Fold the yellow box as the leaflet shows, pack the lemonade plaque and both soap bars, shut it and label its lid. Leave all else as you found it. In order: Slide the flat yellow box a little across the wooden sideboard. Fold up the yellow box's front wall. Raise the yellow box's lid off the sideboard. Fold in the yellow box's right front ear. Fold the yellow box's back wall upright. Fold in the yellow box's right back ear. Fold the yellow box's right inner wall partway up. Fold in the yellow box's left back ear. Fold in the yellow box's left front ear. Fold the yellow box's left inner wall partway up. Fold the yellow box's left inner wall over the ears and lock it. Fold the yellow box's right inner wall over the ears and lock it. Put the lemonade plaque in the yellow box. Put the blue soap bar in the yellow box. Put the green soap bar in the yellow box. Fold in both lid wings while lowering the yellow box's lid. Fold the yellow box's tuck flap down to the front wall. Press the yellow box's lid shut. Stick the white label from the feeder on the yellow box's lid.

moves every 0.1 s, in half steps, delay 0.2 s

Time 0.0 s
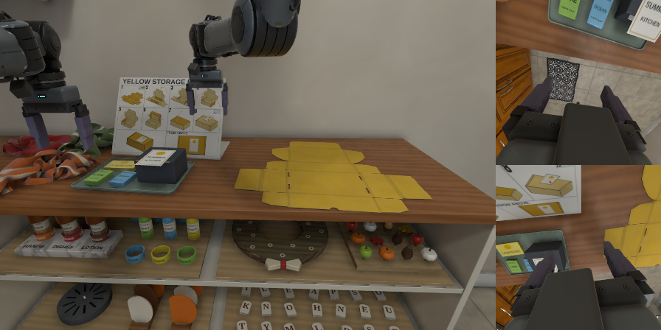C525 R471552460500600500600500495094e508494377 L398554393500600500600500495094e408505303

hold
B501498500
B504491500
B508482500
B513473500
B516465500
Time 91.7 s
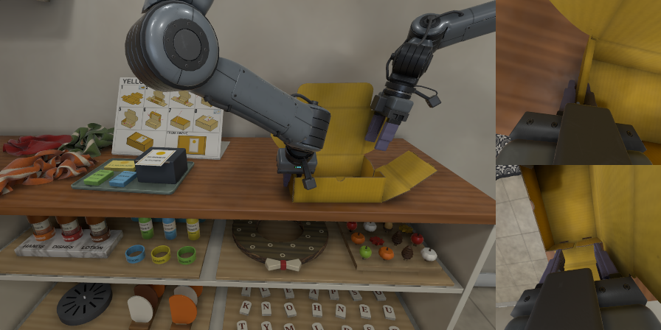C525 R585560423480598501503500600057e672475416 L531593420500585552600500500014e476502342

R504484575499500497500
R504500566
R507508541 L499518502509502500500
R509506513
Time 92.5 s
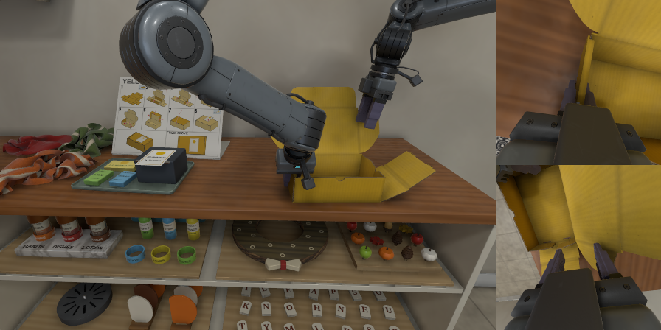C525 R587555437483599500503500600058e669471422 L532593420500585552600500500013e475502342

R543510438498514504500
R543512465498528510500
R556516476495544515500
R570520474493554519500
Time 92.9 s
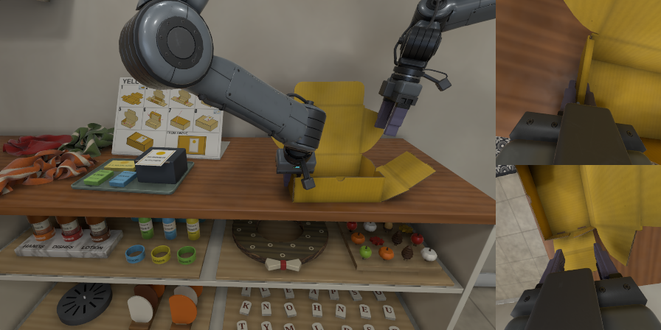C525 R596556422480598502514501599058e682471408 L532593420500585552600500500013e475502342

R580518481492558521500
R583514493492558523500
R584514500491558524500
R583516502488558525500
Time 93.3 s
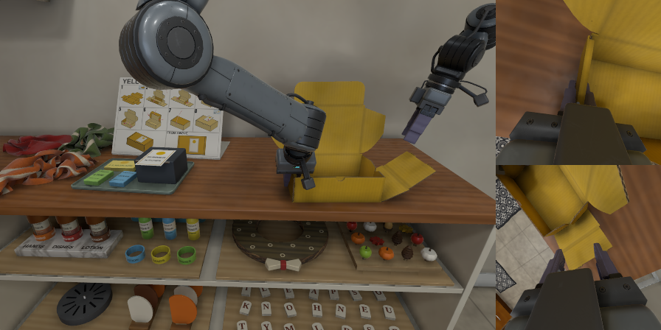C525 R612560418467594507553512584058e698460386 L532593420500585552600500500013e475502342

R581522503484556524500
R573532504484554525500
R553554505481552526500
R530572503480552528500e488534506
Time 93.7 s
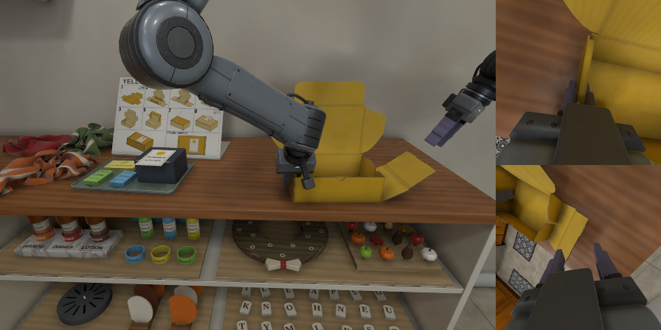C525 R629565418454588515579532552058e704450375 L532593420500585552600500499013e475502342

R501576503477552529500
R485570504476548528500
R469546501480540524500
R462520500485530517500
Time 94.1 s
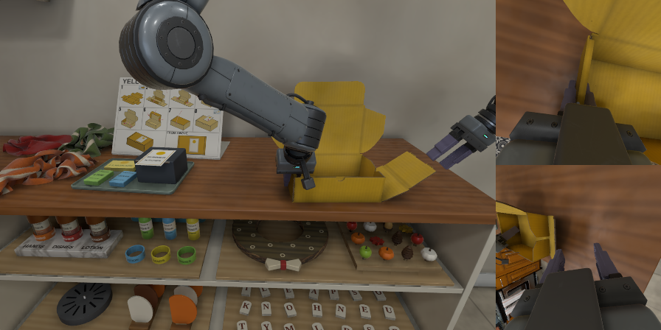C525 R631581419443579520582556513058e700460377 L532593420500585552600500499013e475502342

R476506500491516509500
hold
hold
hold
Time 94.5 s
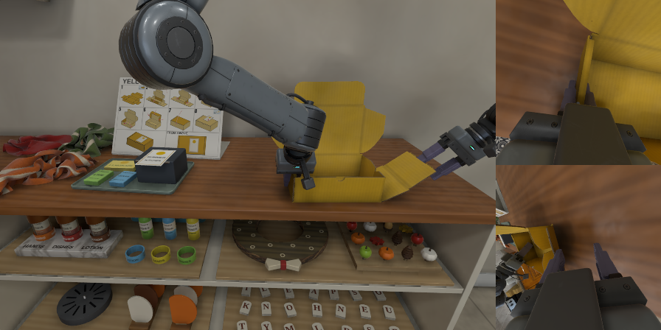C525 R626583419439576523578563497058e698465377 L532593420500585552600500499013e475502342

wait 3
R473482505499496511500
R445462509499494520500
R429456509500496518500
R428460503500500509500
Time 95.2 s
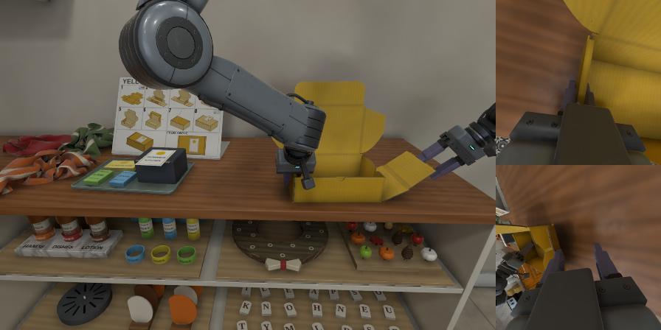C525 R622580420435573521574567499058e697465377 L532593420500585553600500499013e475502342

R422472501
R419484499
R415498497501500498500e475536519
R417508498502500496500
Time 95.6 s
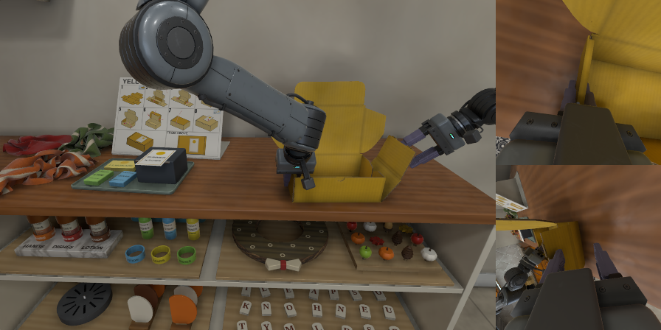C525 R605573421430568521570571499058e695469379 L532593420500585553600500499013e475502342

R420512500502502490500
R430516498506504483500
R453512497508504475500
R479512499507506468500
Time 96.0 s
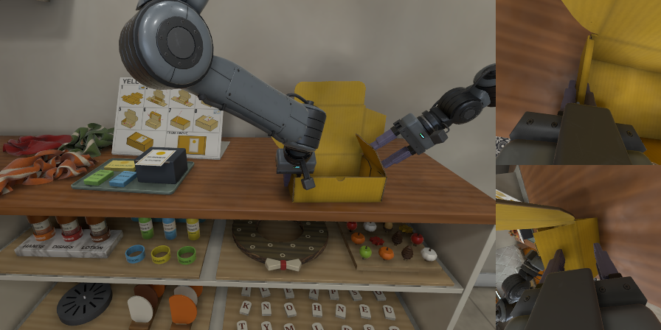C525 R587575421434572523574568500057e687479382 L532593420501585553600499499013e475502342

R487508498506504463500
R487508498506504463500
R489512499506504465500e464532516
R490514498507502466500e458534518
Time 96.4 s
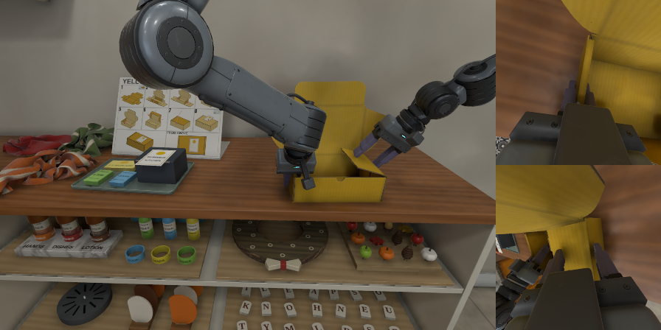C525 R583577421456585529589546500058e682485384 L532593420500585553600500499013e475502342

R492518498507502466500e452536517
R492522498507502466500e447534523
R494526499511502468500
R496530498516502470500
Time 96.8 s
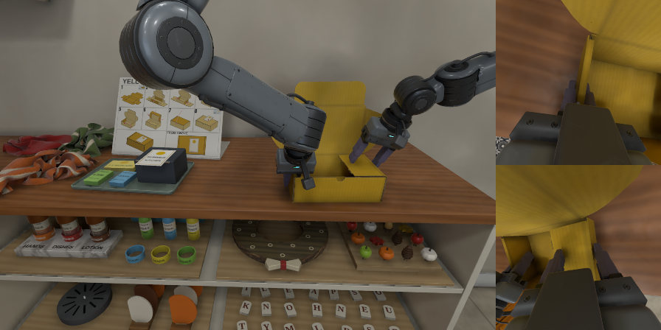C525 R582579421482592535598520499058e672492389 L532593420500585553600500499013e475502342

R506536496519500474500
R519540498521498475500
R535546497522498473500
R539536501521500475500
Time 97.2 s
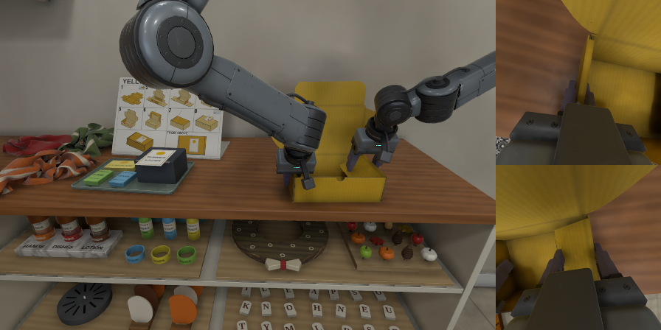C525 R582583421504589546600496500059e656495404 L532593420500585553600500499013e475502342

R531514504512500484500
hold
hold
hold
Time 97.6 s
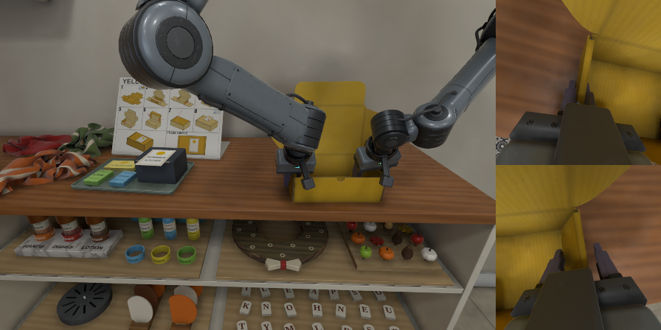C525 R588589421516581556598481499058e646495411 L532593420501585553600500499013e475502342

R504500500500500500460
R504500500501500498460
R503500499501500498460
R504500500500500500460
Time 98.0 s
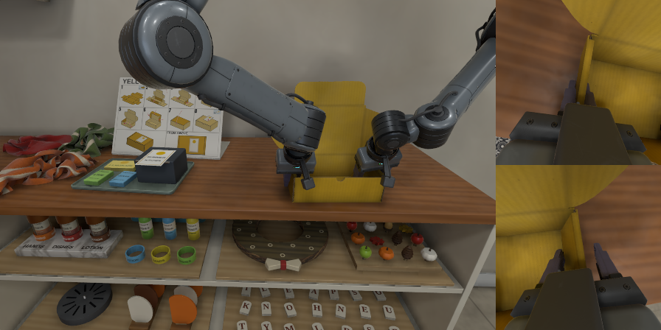C525 R588589421516581556598481499056e646495411 L532593420501585553600500499013e475502342

R513502502499500497465
hold
R497502501
R497502501
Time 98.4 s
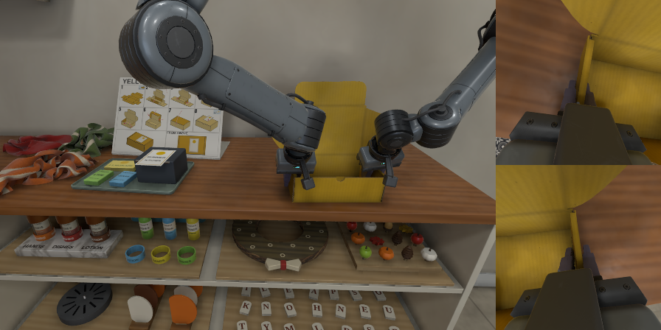C525 R589589421515582556598482500020e648495411 L532593420501585553600500499013e475502342

R497504501
R497508501
R497512501
R497512501
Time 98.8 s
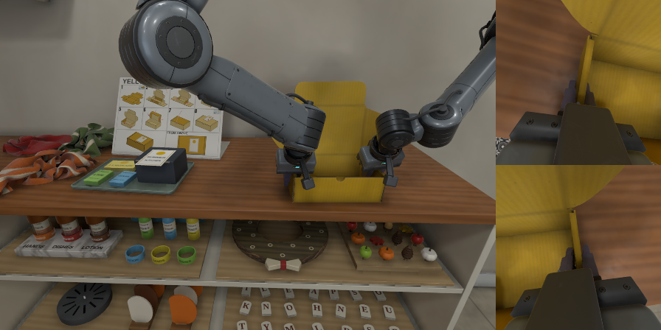C525 R589589421513582556599485500018e648495410 L532593420501585553600500499013e475502342

hold
hold
R499518502501502489506
R499522502
R497526501
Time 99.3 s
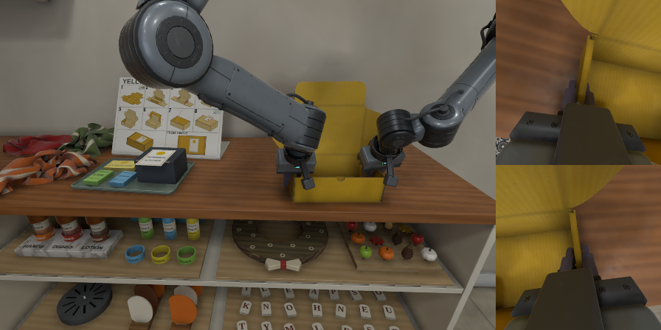C525 R589589421512582556599486500017e649495410 L532593420501585553600500499013e475502342

R497530501
R497526501500500491506
R496524500
R496522500502500492500
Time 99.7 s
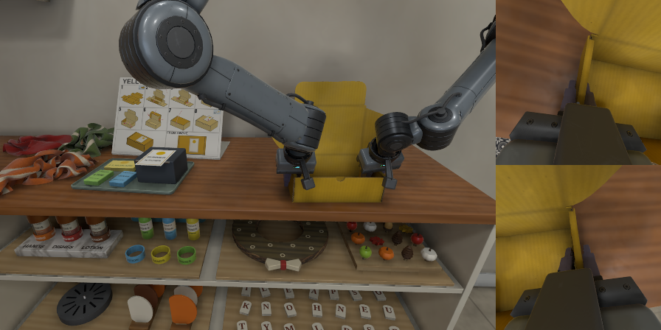C525 R589591421513582556599484500020e649496408 L532593420501585553600500499013e475502342

R496522500
R496522500503500495500
R496524500504500497500
R495526502
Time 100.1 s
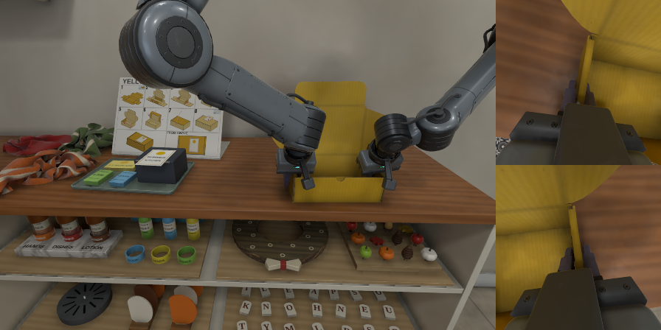C525 R589592421514583554599484500020e649497407 L532593420501585553600500499013e475502342

R495526502
R495526502
hold
hold
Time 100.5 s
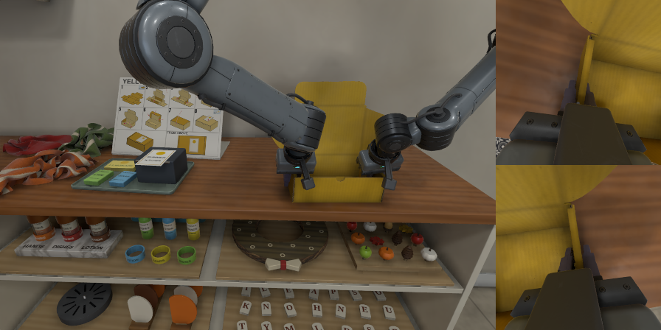C525 R589592421513584553599485499020e650497406 L532593420501585553600500499013e475502342

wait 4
R497526501507498494540 L498520504508500502540
R499528502507498494540 L497522505508500502540
R500528500507498494540 L497524507509498500540
R499530502507498494540 L497526507509498500540
